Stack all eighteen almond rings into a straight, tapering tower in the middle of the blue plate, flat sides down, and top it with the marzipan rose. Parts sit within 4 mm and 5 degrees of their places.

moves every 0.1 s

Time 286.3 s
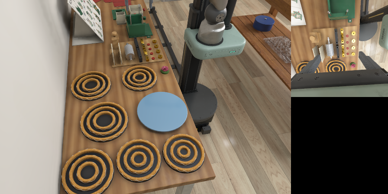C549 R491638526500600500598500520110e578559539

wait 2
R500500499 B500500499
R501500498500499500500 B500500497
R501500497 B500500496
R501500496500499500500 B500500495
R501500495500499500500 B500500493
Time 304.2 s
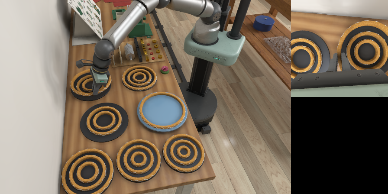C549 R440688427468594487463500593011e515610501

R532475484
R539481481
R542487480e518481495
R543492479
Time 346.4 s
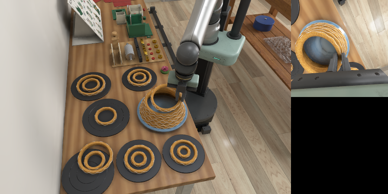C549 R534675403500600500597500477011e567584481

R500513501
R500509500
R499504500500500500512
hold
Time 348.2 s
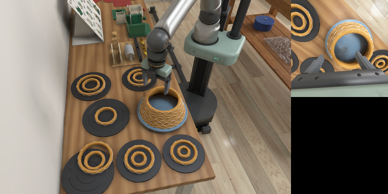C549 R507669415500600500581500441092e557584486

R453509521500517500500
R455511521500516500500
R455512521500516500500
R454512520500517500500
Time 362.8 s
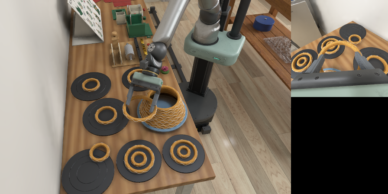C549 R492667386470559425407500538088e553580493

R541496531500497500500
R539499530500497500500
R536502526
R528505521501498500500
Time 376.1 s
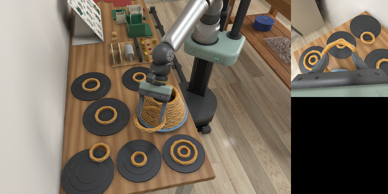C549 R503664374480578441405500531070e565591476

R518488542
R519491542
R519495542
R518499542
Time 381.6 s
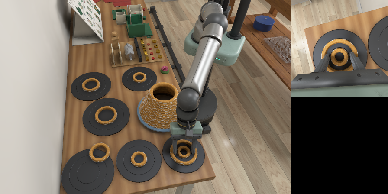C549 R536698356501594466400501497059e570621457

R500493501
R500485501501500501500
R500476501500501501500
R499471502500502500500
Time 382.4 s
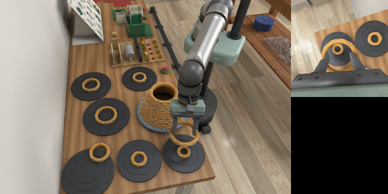C549 R533671363499594466400500503059e572606463

R488465534501503500500
R486471540500503500500
R485479543500503500500
R483487546500504500500
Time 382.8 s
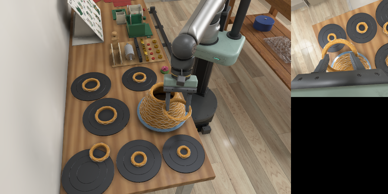C549 R528660378497594466400500507059e574589475

R483493547500504500500
R483498547501503500500
R485503542501503500500
R487506535
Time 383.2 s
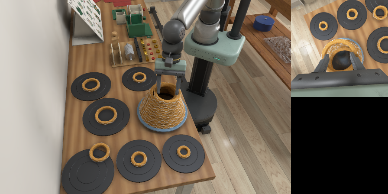C549 R520659400495594466401500513059e574577488

R491507525500502500500
R494507516
R498504507
R499501502
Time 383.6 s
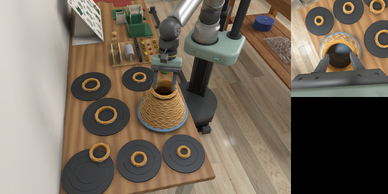C549 R517662406495594466401500514059e573574492

hold
hold
R500505500
R500509499501500499500
R500508499
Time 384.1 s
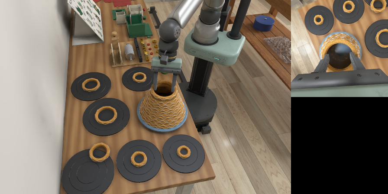C549 R517663406495594466401500515059e573575491

hold
hold
R500500500500500500495
hold
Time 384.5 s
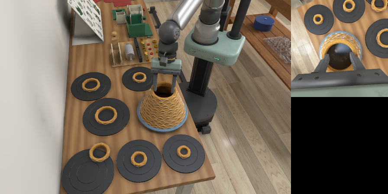C549 R517664406495594467401500515058e573575491

hold
hold
hold
hold
R500494500
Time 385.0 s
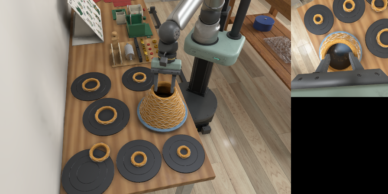C549 R517664406495594467401500515054e573575491

R499488500499501500500
R489486499
R477487498500501500489
R464492497500502500500
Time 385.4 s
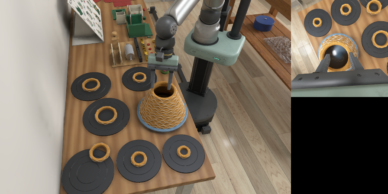C549 R512659406495594466401500516047e571576491

R455496497500503500500
R451501497500503500500
R451505496500503500500
R452508496500503500500
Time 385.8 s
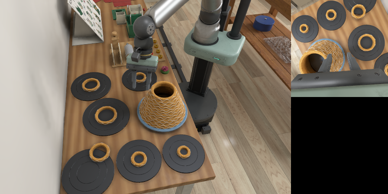C549 R492659404494594467402500520043e559585485

R452512496500503500500
R454517497499503501500
R456522497499503501500
R460527497500503500500
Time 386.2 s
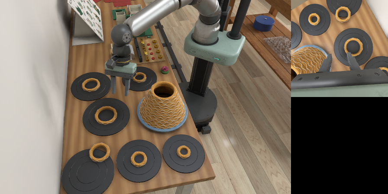C549 R471666402492594467403500525043e545599479

R464532497500503500500
R470537497499503501500
R476540498499503501500
R484539499500503500500
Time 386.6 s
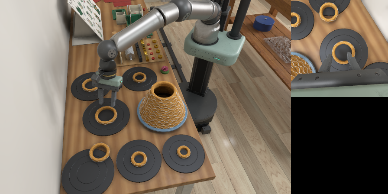C549 R457682401490594467404500529043e533615476

R491535499500503500500
R496526500
R498516500
R499508500
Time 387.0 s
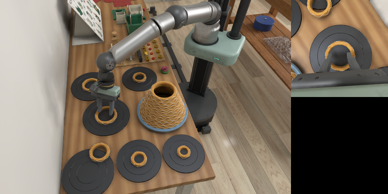C549 R455693401490594468405500531043e531622475

hold
hold
hold
R500506500
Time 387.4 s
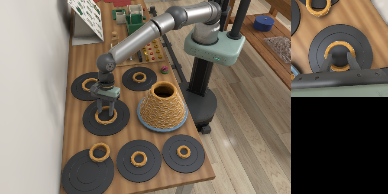C549 R455695401489594468405500531043e530623475

R500511501
R500509501
R500503500500501500510
hold
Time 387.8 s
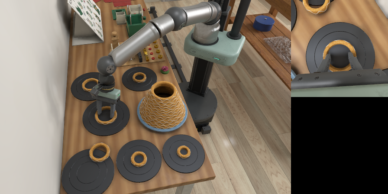C549 R454698401489594468405500532050e530624475

hold
hold
R500494500
R500486500500499500500
R501477501
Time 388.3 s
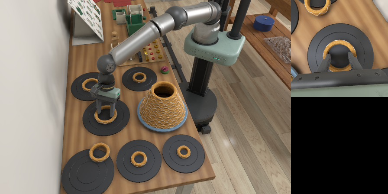C549 R455695401489594468405500532050e531623475

R502471501500498500500
R508462500500497500500
R513456501500497500500
R521455502500497500500
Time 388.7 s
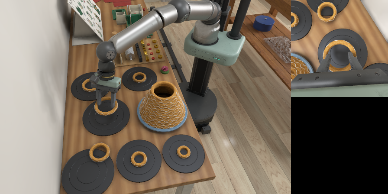C549 R458679401490594467404500528050e534614477

R527460502500497500500
R535465502500497500500
R540470503
R543476503501497500500
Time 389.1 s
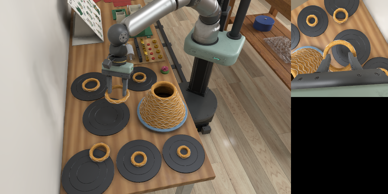C549 R473663403491594466403500525050e546596480

R546482503501497500500
R548488504500497500500
R549491504500497500500
R549496503500497499500
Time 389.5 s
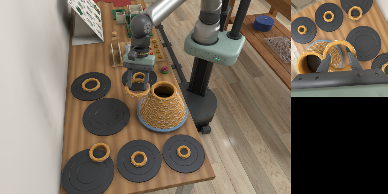C549 R494657405493594466402499520050e561582486

R549499503500497499500
R544501503501497500500
R536504503501498500500
R525506502500499500500
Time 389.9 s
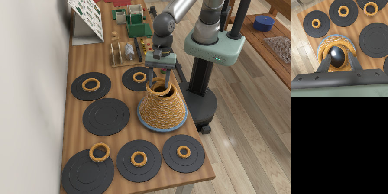C549 R513657406494594466401500516050e572575492

R516505501500499500500
R508503500
hold
hold
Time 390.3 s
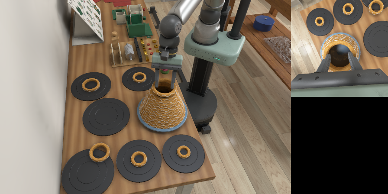C549 R517659406494594466401500515050e574574493

hold
hold
R500505500
R500510500
R500508500500500499500
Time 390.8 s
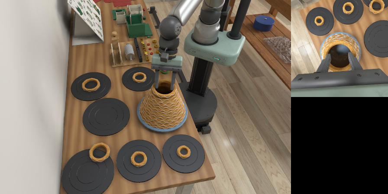C549 R517661406495594466401500515050e574574492

R500503500
hold
R500502500500500500495
R500501500
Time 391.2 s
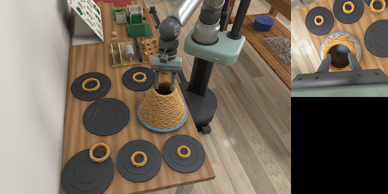C549 R517662406495594466401500515048e573574492

hold
hold
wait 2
R500494500
R499487501
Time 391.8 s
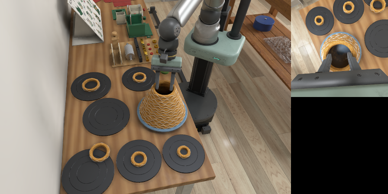C549 R517661406495594466401501515045e573574492

R492483504
R482483509501500500488
R468490516502501500500
R459499520502501500500
